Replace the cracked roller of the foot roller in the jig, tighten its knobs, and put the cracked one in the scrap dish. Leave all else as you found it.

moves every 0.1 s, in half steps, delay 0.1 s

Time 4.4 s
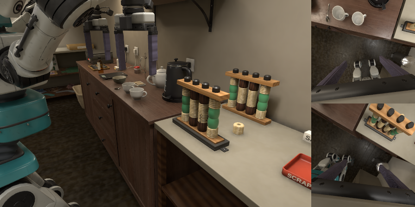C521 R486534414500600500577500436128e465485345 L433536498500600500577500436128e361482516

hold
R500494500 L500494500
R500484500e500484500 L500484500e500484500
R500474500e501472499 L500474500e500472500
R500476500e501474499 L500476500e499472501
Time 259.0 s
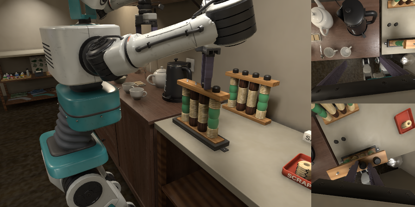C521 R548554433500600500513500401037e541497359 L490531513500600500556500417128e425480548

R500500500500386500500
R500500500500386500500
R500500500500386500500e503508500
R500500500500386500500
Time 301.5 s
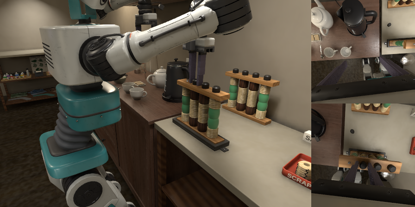C521 R541554445500600500556500417037e542492369 L490531513500600500556500417128e425480548

R500500500499392499500
R500500500499392499500e504510501
R500500500500392500500
R500500500500392500500
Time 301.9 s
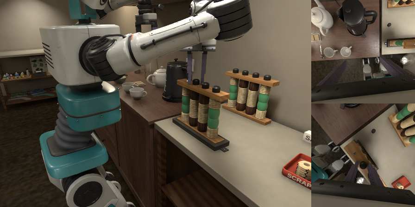C521 R541554445500600500599500485037e543495370 L490531513500600500556500417128e425480548

R500502500500392500500e503508503
R500500500500392500500
R500498500500392500500
R500500500500392500500
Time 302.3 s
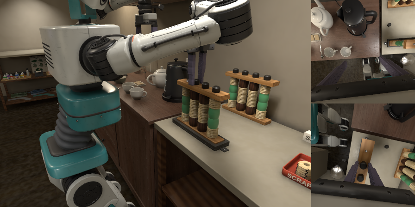C521 R541554445500600500578500563037e544498370 L490531513500600500556500417128e425480548

R500502500500392500500e503510500
R500500500500390500500
R500500500500390500500
R500500500500392500500e503508500
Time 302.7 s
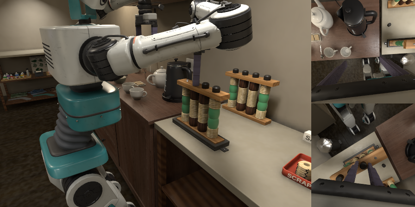C521 R541554445500600500506500600037e545501371 L490531513500600500556500417128e425480548

R500500500500392500500
R500500500501392499500
R500500500500400500463e501508501
R500500500500438500500
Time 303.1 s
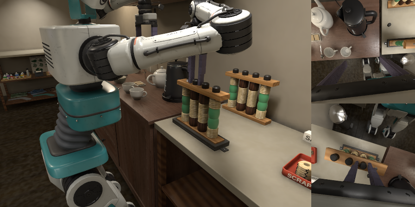C521 R541554445500600500430500572037e546503371 L490531513500600500556500417128e425479548

R500500500500478500500
R500500500
hold
hold
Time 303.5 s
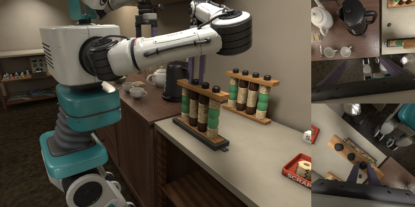C521 R541554445500600500413500550027e546504372 L490531513500600500556500417128e425480548

R500500500500508500500
R500500500500548500500
R500500500500588500500
R500500500500606500500e497488497
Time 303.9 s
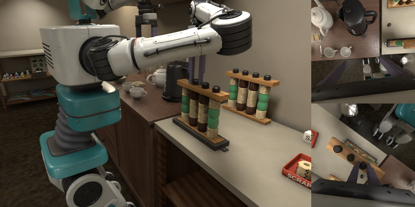C521 R541554445500600500422500563026e546503372 L490531513500600500556500417128e425480548

R500500500500610500500
R500500500500612500500
R500500500500610500500e496486496
R500500500500610500500
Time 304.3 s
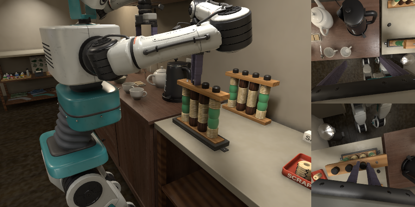C521 R541554445500600500493500600026e545501371 L490531513500600500556500417128e425479548

R501500499500610500500
R501500499500610500500e494486494
R500500497500612500500
R500500497500612500500
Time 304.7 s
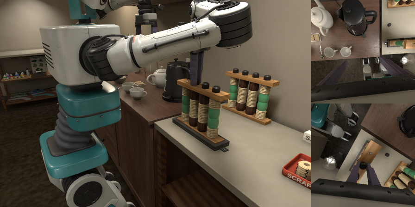C521 R541555445500600500570500572026e544498371 L490532513500600500556500417128e425480548

R500500497500610500500e496486496
R500500497500610500500
R500500497500610500500
R500500497500610500500e493484498
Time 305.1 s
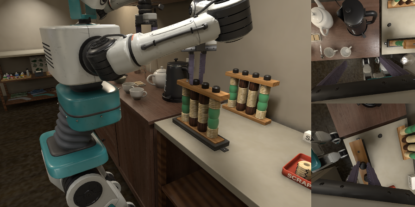C521 R541555445500600500600500495026e543496370 L490531513500600500556500417128e425479548

R500500497500610500500
R499500499500610500500
R499500499499612501500e494482500
R499500499499612501500
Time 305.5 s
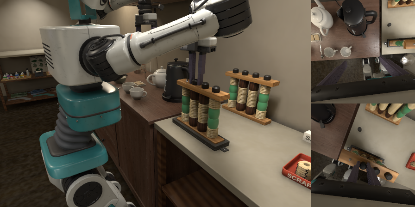C521 R541555445500600501563500422026e542493370 L490531513500600500556500417128e425480548

R499500499500608500500
R496500499500596500500e493484498
R497500500499582501500
R497500500499566501500
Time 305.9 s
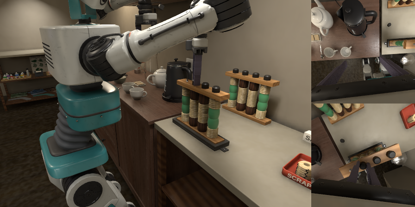C521 R541555445501600500488501401026e541489369 L490531513500600500556500417128e425479548

R497500500500556500500
R497500500500546500500
R499500501501538501500e496492501
R499500501501524501500
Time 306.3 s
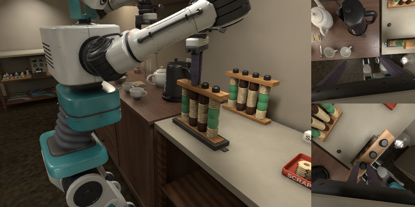C521 R541555445501600500449500414027e540488370 L490531513500600500556500417128e425480548

hold
hold
R500500500500512500500
R501500499500522500500
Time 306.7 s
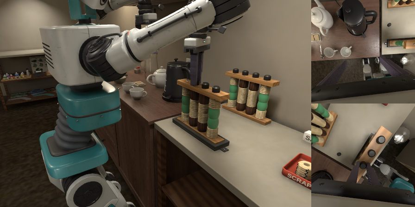C521 R541555445500600500441500419027e540487370 L490531513500600500556500417128e425480548

R501500499500526500500
R500500497500524500500
R499500499500516500500
hold
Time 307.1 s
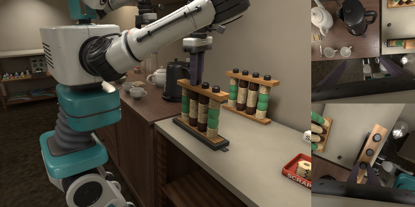C521 R541555445500600500429501429027e540486369 L490531513500600500556500417128e425480548

hold
R500500500500510500500
R500500500500520500500
R499500499500524500500
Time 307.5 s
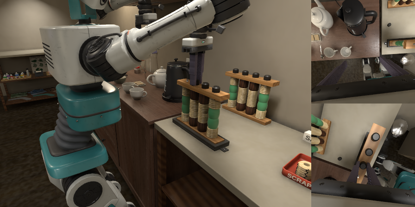C521 R541555445500600500426501433027e540486369 L490531513500600500556500417128e425480548

R499500499500522500500
R500500497500516500500
hold
hold
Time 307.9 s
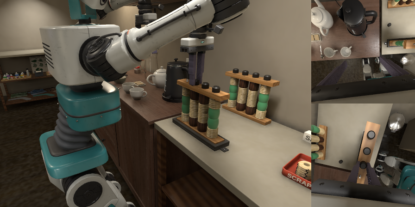C521 R541555445500600501418501443026e539486370 L490531513500600500556500417128e425480548

R500500500500500500500
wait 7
R500500500500500500516
hold
hold
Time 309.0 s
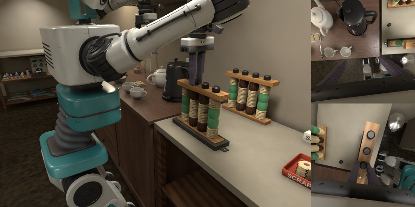C521 R541555445500600500417500444026e539486370 L490531513500600500556500417128e425480548

hold
hold
R500492500
R500482497500502500504
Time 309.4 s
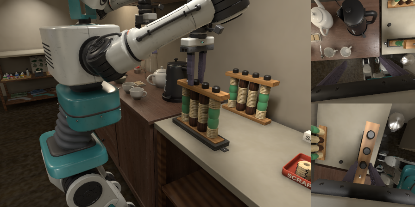C521 R541555445500600500417500444042e539486370 L490531513500600500556500417128e425480548

R504470501
R507460510
R514466529500488500500
R527484549500466500500
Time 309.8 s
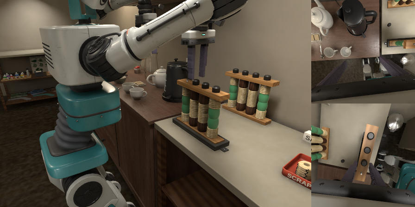C521 R542547447500600501418501443046e539484370 L490531513500600500556500417128e425480548

R541500569500440500500
R548512581499416499500e511512586
R544532580500402500500e511524584
R538558571501398499500e514542570
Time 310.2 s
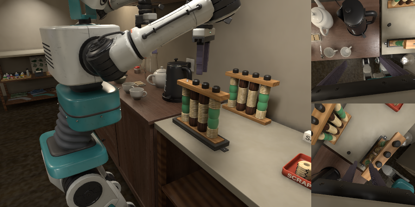C521 R551548462500600500456500410046e541485386 L490531513500600500556500417128e425480548

R534578559501398499500e515552558
R529586550501398499500e512554550
R526590547501398499500e509556547
R526592544501398499500e505556545
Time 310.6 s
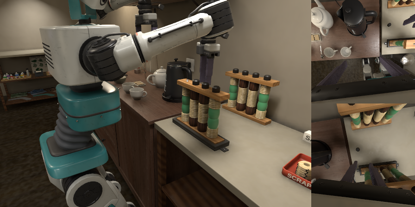C521 R557565475499600500532500405046e543495400 L490531513500600500556500417128e425480548

R525592543501398499500e501556547
R523592541501398499500e496560545
R518588533501412499500e494552537
R511580520501432499500
